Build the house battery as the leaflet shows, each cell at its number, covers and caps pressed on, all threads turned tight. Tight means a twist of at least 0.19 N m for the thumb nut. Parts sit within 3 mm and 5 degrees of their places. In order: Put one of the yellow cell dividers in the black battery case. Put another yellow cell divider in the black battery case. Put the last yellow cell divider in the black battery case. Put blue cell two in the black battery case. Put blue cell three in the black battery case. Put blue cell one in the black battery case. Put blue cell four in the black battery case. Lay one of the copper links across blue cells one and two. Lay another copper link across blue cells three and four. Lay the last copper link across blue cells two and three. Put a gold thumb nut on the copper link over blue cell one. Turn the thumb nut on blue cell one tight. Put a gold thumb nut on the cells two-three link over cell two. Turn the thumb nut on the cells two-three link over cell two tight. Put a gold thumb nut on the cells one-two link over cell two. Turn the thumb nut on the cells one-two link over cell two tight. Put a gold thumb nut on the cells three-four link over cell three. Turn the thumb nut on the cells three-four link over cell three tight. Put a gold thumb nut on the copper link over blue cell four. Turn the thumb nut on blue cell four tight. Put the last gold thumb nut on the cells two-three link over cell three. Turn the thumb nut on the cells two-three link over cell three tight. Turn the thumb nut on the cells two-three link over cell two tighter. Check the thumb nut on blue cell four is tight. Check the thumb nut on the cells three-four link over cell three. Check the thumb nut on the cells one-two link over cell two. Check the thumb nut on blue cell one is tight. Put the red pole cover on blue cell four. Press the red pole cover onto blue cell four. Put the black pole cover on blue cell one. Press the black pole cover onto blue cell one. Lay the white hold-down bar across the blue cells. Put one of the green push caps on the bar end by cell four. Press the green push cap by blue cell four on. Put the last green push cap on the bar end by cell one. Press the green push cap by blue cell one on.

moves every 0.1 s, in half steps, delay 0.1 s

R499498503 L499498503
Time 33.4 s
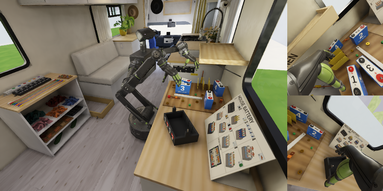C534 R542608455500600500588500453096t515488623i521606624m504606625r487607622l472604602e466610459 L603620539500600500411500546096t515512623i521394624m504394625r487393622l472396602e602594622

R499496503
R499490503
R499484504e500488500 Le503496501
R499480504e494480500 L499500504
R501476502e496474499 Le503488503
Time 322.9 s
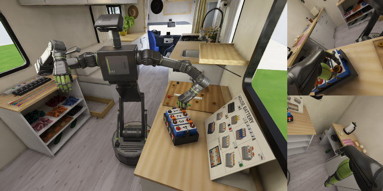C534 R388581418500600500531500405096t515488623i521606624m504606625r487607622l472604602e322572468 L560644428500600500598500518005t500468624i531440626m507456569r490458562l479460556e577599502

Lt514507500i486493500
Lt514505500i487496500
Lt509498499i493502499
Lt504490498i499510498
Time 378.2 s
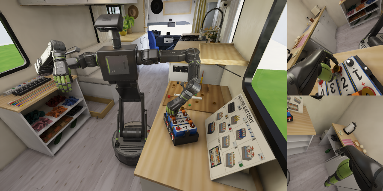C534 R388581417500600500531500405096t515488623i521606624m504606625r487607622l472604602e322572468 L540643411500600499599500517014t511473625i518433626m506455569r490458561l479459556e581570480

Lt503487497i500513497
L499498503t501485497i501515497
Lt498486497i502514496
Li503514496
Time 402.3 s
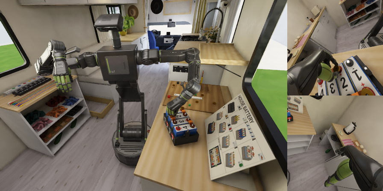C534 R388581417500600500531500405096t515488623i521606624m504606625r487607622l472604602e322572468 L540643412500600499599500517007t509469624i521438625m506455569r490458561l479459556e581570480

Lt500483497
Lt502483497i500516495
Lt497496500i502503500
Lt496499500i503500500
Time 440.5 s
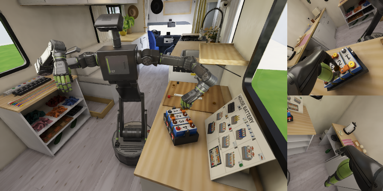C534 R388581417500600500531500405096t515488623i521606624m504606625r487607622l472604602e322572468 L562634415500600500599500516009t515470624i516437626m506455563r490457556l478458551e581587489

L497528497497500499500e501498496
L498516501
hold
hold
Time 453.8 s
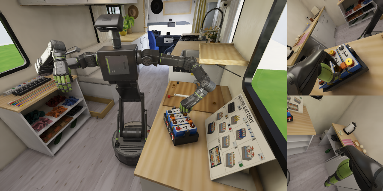C534 R388581418500600500531500405096t515488623i521606624m504606625r487607622l472604602e322572468 L561643415500600500599500516014t516474624i516433626m506455570r490459562l478460556e581586488

L499498503t498485497i502515497
Li502514496
Lt497486496i503514495
Lt497485496i504515495
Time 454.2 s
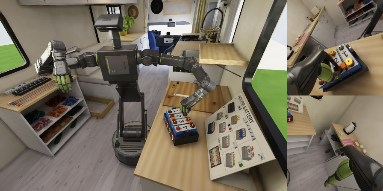C534 R388581418500600500531500405096t515488623i521606624m504606625r487607622l472604602e322572468 L561643415500600500599500516009t515471624i515437626m506455570r490459562l478460556e581586488

Li505515495
Lt497484496
Lt498483497i503516496
Lt499482497
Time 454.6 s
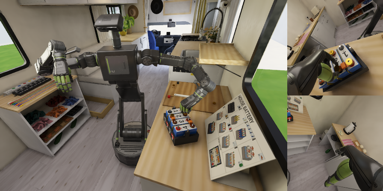C534 R388581418500600500531500405096t515488623i521606624m504606625r487607622l472604602e322572468 L561643415500600500599500516008t510470624i521438626m506455570r490459562l478460556e581586488

Li500516495
Lt496496499i503504499
Lt496499500i504501500
Lt495501500i504499500
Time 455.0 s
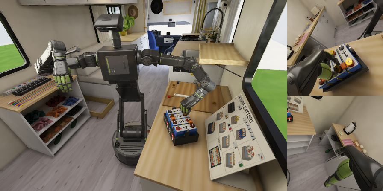C534 R388581418500600500531500405096t515488623i521606624m504606625r487607622l472604602e322572468 L561643415500600500599500516003t502466624i528441626m506455570r490459562l478460556e581586488

Lt499503500i501497499
Lt505507500i495494500
Lt512508500i489492500
Lt515507500i486494500
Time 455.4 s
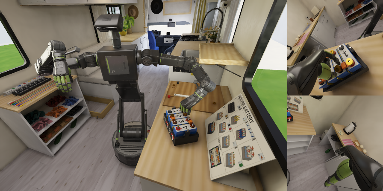C534 R388581417500600500531500405096t515488623i521606624m504606625r487607622l472604602e322572468 L561643415500600500599500516009t503470624i527437626m506455570r490459562l478460556e581586488

Lt511502500i490499500
Lt506494499i496507499
Lt502487497i500514497
Lt501484496i502516496
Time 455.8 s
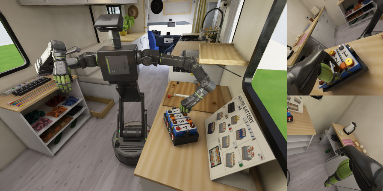C534 R388581417500600500531500405096t515488623i521606624m504606625r487607622l472604602e322572468 L561643415500600500599500516011t516472624i515436626m506455570r490459562l478460556e581586488

Lt498486497
Lt497486497i503514496
Li503514496
Lt497485496i504515495
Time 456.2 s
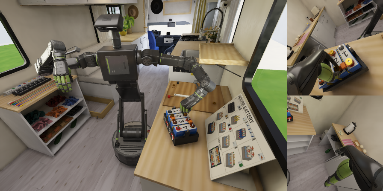C534 R388581418500600500531500405096t515488623i521606624m504606625r487607622l472604602e322572468 L561643415500600500599500516009t515471624i516437626m506455570r490459562l478460556e581586488

Lt497484496i504515495
Lt497483496i504516495
Lt498482497i503516495
Li501517495
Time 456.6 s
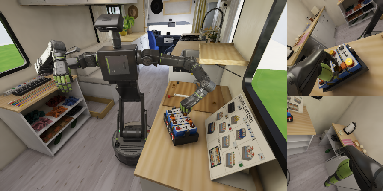C534 R388581418500600500531500405096t515488623i521606624m504606625r487607622l472604602e322572468 L561643415500600500599500516007t508469624i523438626m506455570r490459562l478460556e581586488

Lt502483497
Lt496498500i502502500
Lt495501500i504499500
Lt496503500i502498500
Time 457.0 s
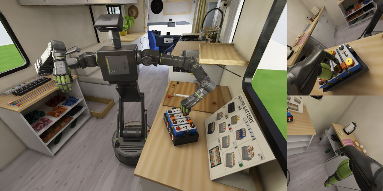C534 R388581417500600500531500405096t515488623i521606624m504606625r487607622l472604602e322572468 L561643415500600500599500516002t502465625i529441626m506455570r490459562l478460556e581586488

Lt502506500i498495500
Lt509508500i491493500
Lt514507500i486493500
Lt513503500i488497500
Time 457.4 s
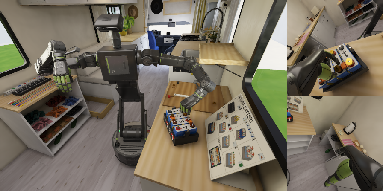C534 R388581417500600500531500405096t515488623i521606624m504606625r487607622l472604602e322572468 L561643415500600500599500516010t503471625i527437626m506455570r490459562l478460556e581586488

Lt508497499i493503499
Lt504490498i499511498
Lt502485497i502516497
Lt498486497i502515497
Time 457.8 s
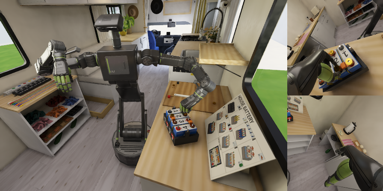C534 R388581417500600500531500405096t515488623i521606624m504606625r487607622l472604602e322572468 L561643415500600500599500516011t516472624i515436625m506455570r490459562l478460556e581586488

Li503514496
Lt497486496i503514495
Lt497485496i504515495
Lt497484496i504515495
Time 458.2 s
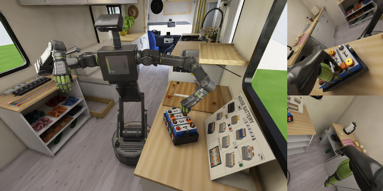C534 R388581418500600500531500405096t515488623i521606624m504606625r487607622l472604602e322572468 L561643415500600500599500516009t514471624i517437626m506455570r490459562l478460556e581586488

Lt497483496i504515495
Lt498482497i503516495
Li501516495
Lt502483497i499516495
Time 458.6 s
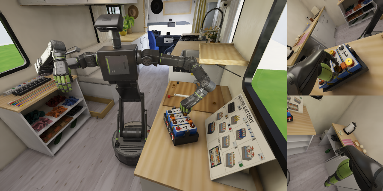C534 R388581418500600500531500405096t515488623i521606624m504606625r487607622l472604602e322572468 L561643415500600500599500516006t506468625i525439626m506455570r490459562l478460556e581586488

Lt496497500i502504500
Lt495500500i504501500
Lt495501500i504499500
Lt500504499i501497499
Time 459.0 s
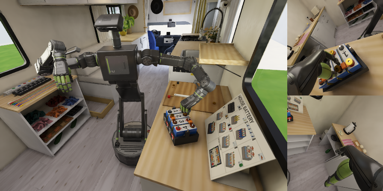C534 R388581417500600500531500405096t515488623i521606624m504606625r487607622l472604602e322572468 L561643415500600500599500516003t501466625i529441626m506455570r490459562l478460556e581586488

Lt506507500i494494500
Lt513508500i488493500
Lt515506500i486495500
Lt511500499i491500499
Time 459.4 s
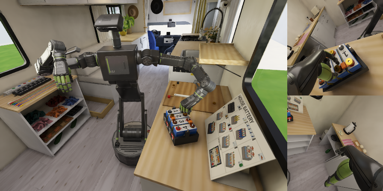C534 R388581418500600500531500405096t515488623i521606624m504606625r487607622l472604602e322572468 L561643415500600500599500516013t509473625i521434626m506455570r490459562l478460556e581586488

Lt505492498i497508498
Lt502486497i501514497
Lt501485497i502515497
Lt497486497
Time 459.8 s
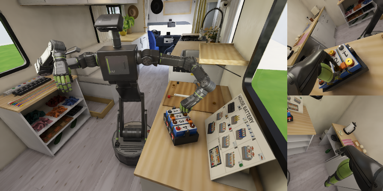C534 R388581417500600500531500405096t515488623i521606624m504606625r487607622l472604602e322572468 L561643415500600500599500516010t516471624i516437625m506455570r490459562l478460556e581586488

Li503514496
Lt497486496
Lt497485496i504515495
Lt497484496i504515495
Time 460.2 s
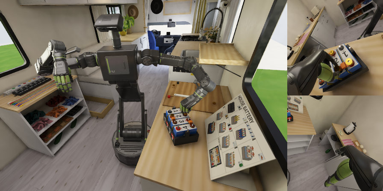C534 R388581418500600500531500405096t515488623i521606624m504606625r487607622l472604602e322572468 L561643415500600500599500516009t514471624i517437626m506455570r490459562l478460556e581586488

Lt497483497i504516495
Lt498482497
Lt500482497i500516495
Li498516495
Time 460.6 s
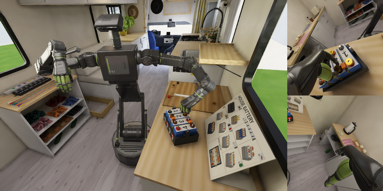C534 R388581418500600500531500405096t515488623i521606624m504606625r487607622l472604602e322572468 L561643415500600500599500516005t506468625i525440626m506455570r490459562l478460556e581586488

Lt496498500i504502500
Lt495501500i504499500
Lt497503500i502497500
Lt503506500i497494500
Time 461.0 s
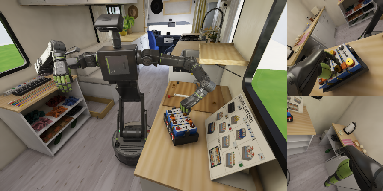C534 R388581417500600500531500405096t515488623i521606624m504606625r487607622l472604602e322572468 L561643414500600500599500516003t500466625i530441626m506455570r490459562l478460556e581586488

Lt511508500i490492500
Lt515507500i486494500
Lt512503500i488498500
Lt507496499i495505499
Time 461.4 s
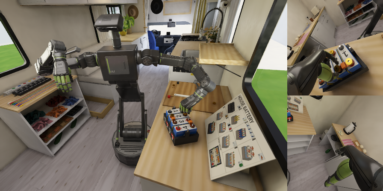C534 R388581418500600500531500405096t515488623i521606624m504606625r487607622l472604602e322572468 L561643415500600500599500516013t510473625i521434626m506455570r490459562l478460556e581586488

Lt503488498i500512498
Lt501485496i502516496
Lt498486496
Li502514496
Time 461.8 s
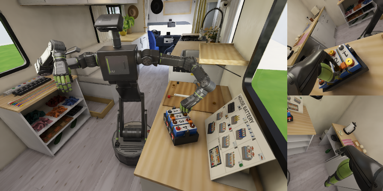C534 R388581417500600500531500405096t515488623i521606624m504606625r487607622l472604602e322572468 L561643415500600500599500516010t516471624i516437626m506455570r490459562l478460556e581586488

Lt497486497i503514496
L498498501t497485496i504515495
Lt497484496i505515495
Lt497483496i504516495
